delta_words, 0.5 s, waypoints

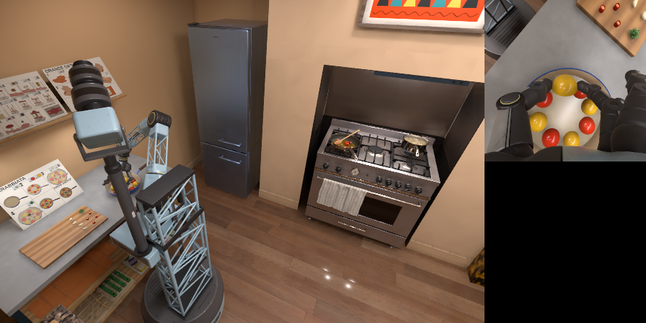R -897 1192 1407, -11 87 -48, -98 -17 -9, 44, tips 0 -36 176, 30 111 167, 0 32 178, -30 111 168. Base. Camera 1288, 0 57 82, 100 0 0

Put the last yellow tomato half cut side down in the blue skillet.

R left 1 down 49 tipnear 4 ccw 1 close 14t500503500i500500500m500495499r500506495 B500500500
